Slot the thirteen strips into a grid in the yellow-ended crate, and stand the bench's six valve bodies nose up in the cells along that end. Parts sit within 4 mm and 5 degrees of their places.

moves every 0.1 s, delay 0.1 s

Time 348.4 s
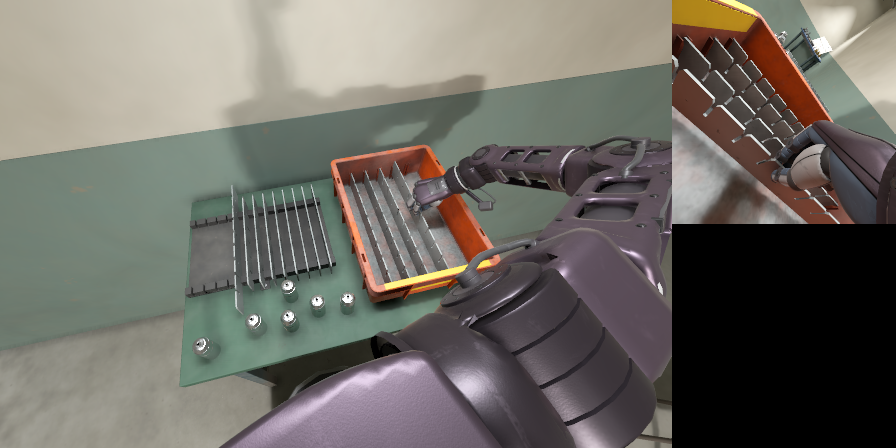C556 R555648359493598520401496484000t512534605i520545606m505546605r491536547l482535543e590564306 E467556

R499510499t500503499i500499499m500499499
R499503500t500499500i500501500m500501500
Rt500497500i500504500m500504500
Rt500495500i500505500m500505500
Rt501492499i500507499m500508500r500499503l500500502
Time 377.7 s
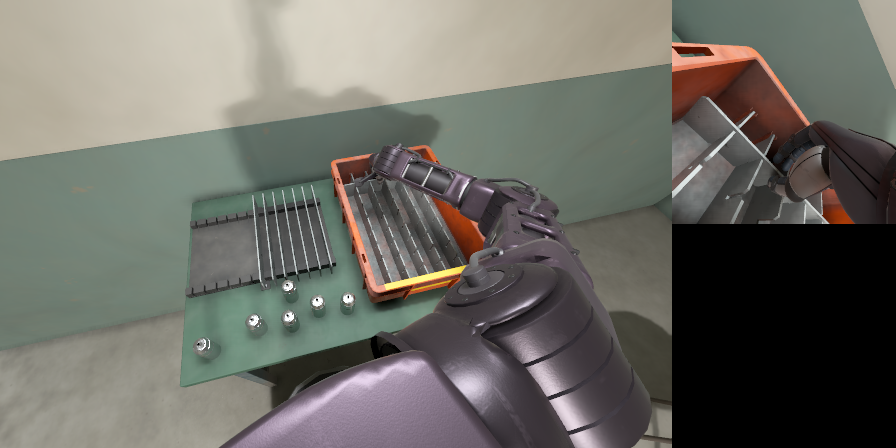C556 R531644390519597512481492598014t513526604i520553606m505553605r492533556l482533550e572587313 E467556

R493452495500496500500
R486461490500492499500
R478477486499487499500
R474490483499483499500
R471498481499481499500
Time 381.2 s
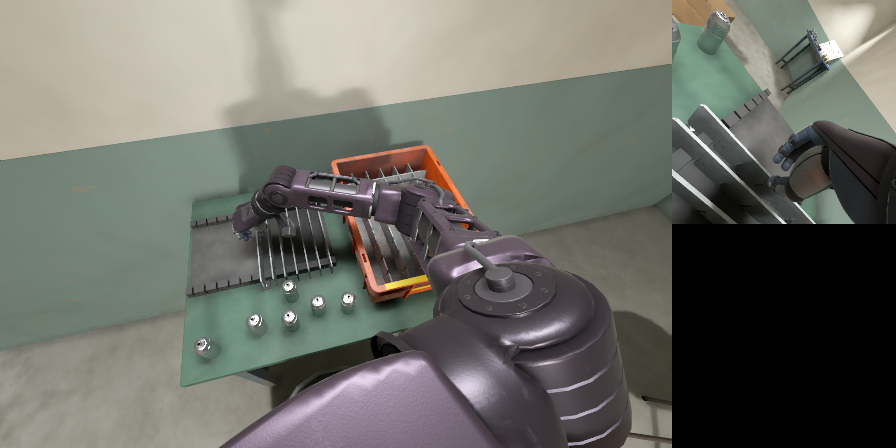C556 R450646340496598520403500477014t513526604i520553606m505553605r492533556l482533550e537597320 E467556

R499515499
R499508499
hold
hold
Rt500505500i500494500m500495500
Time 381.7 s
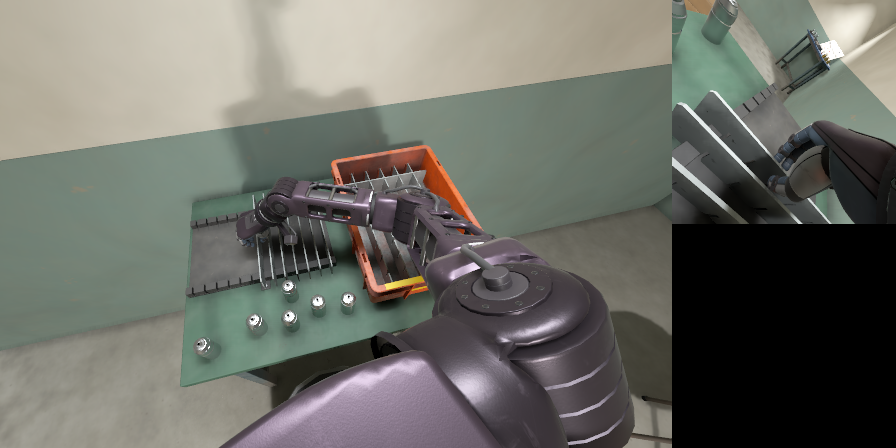C556 R450652340495598520403499477014t513526604i520553606m505553605r492533556l482533550e537599319 E467556

hold
Rt500505500i500493500m500494500
Rt500505500i500493500m500494500
Rt500504500m500494500
R500500499t500505500i500496499
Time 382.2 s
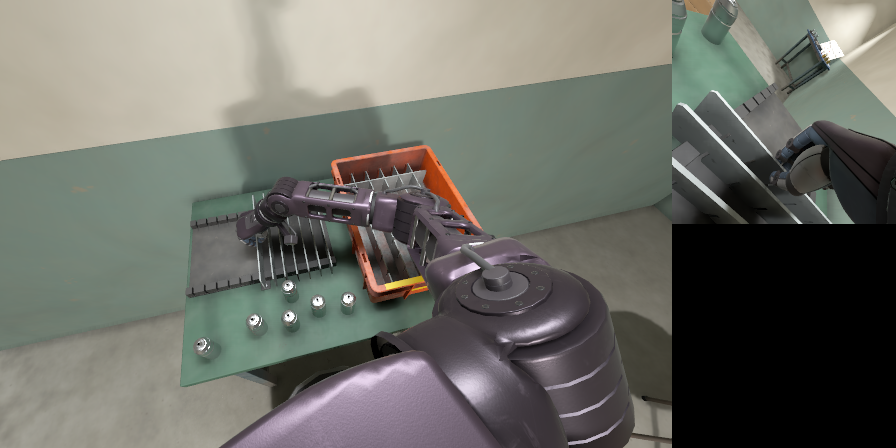C556 R450652340495598520403499477001t513532605i520545606m505545606r492533556l482533550e537599319 E467556

Rt500504498m500499498
Rt501510496i498495498m500497497r500500498l500500498
R500498499
R499490499t501510497i498494498m500496498r500500497l501500498
R499478499l501500498
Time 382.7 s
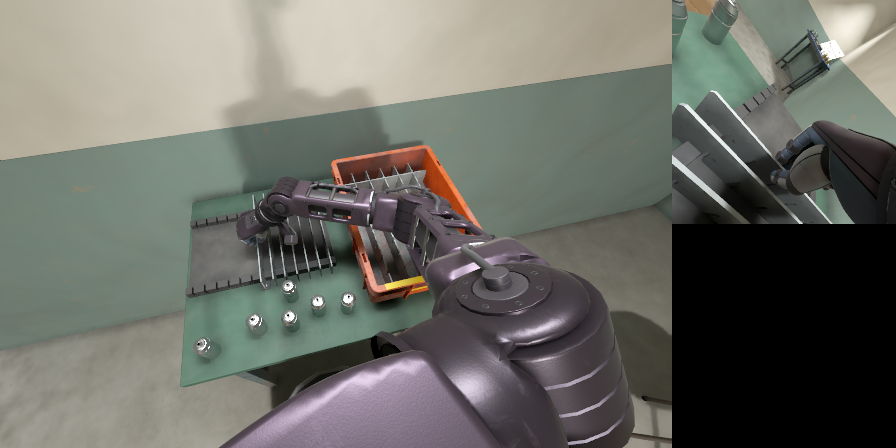C556 R450650340495598520403500477000t513533604i520544606m505545605r492533553l482533548e537599319 E467556

R499463499r500500498
R500451499
R503446500r500500498l500500498
R506447502e508476514
R514457506500505500500r500500498l500500498e514478511
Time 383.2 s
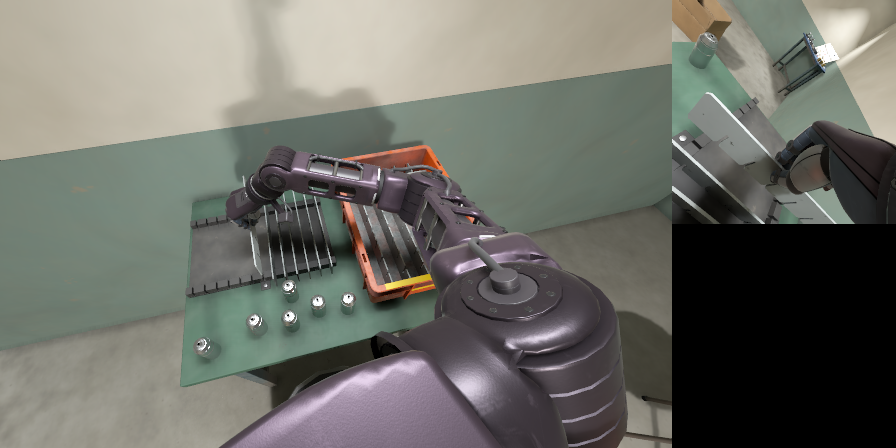C556 R452627341495598520403499477000t513533605i520544606m506545605r492533551l483533546e540589325 E467556

R521469509501510500500
R528481512501515500500r499501498l500501498
R532490514501518500500
R535496516501519501500
R538499517501519501500
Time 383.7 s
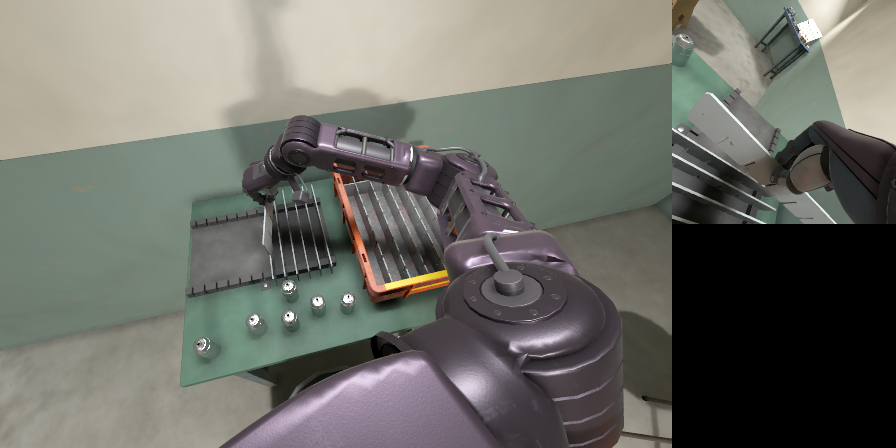C556 R466617348500597522400499504000t513533605i520544606m506545605r492534548l482534543e554584325 E467556

R539500517501518500500r500501499l500501499
R539500517502518500500
R537500517502518500500
R537500518501519501500
R538500518501519501500
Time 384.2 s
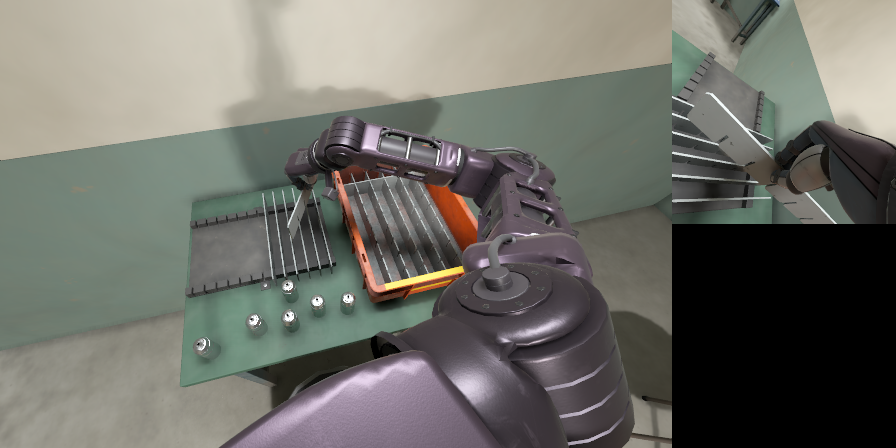C556 R487617357506597523407497537000t513533605i520544606m506545605r492535547l482535543e570579319 E467556

R538500517502519500500
R539499518502519500500
R539500518501519500500
R538500518501518500500
R537500518502518500500
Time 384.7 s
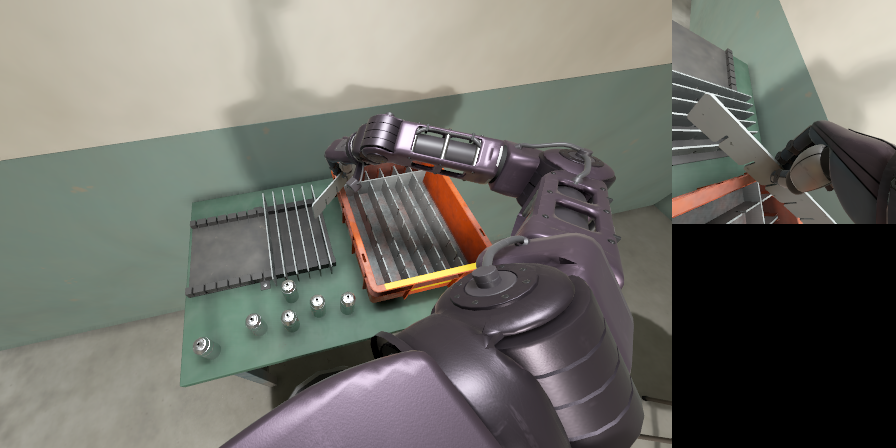C556 R508618367513597522425495566000t513533605i520544606m506545605r492535547l482535543e581572314 E467556

R538499518502519501500
R538500518501519501500t502510496r500501499
R538499518501519500500
R536500517501518500500
R528500513501514500500
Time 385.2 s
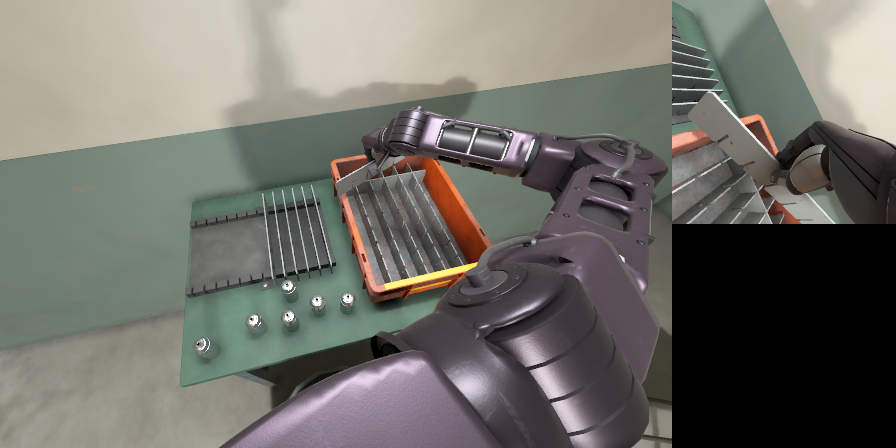C556 R528618377519596519451493587000t513533604i520544606m506545605r492536547l482535542e586565310 E467556

R519499509501510500500
R510499504
hold
hold
hold
hold
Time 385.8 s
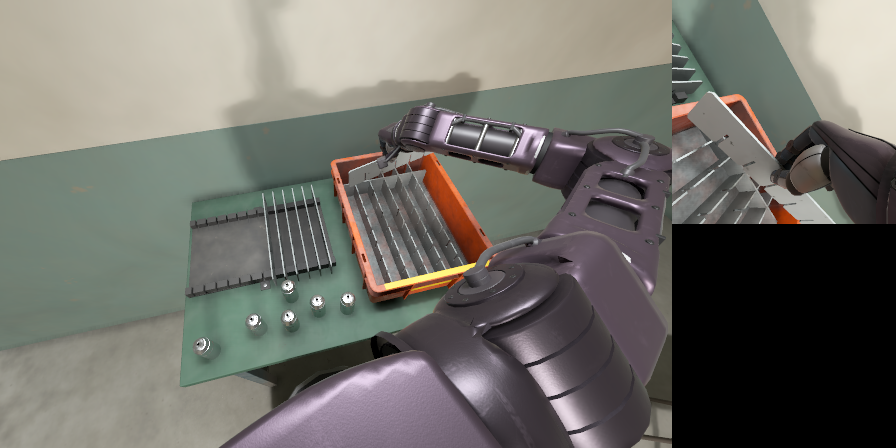C556 R534618379520596518459492591000t513533604i520544606m506545605r492536547l482535542e587564310 E467556

hold
R499500500
hold
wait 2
R499506499500500502500
R499514499499501504500
